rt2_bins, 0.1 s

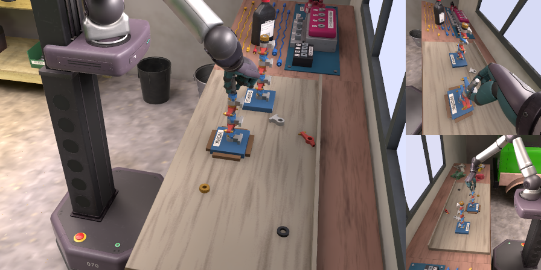R 484 -127 227, -23 19 -96, 63 78 0, 8, tips 15 31 124, 15 62 126, 6 45 63, -10 43 56, -22 42 51. Base. Camera 663 -1207 864, -19 78 -59, 97 24 0

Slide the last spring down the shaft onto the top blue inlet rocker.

0 128 128 128 128 128 128 225 129 126 128 128 130 128 128 128 128 128 128 128 128 128 128 128 128 128
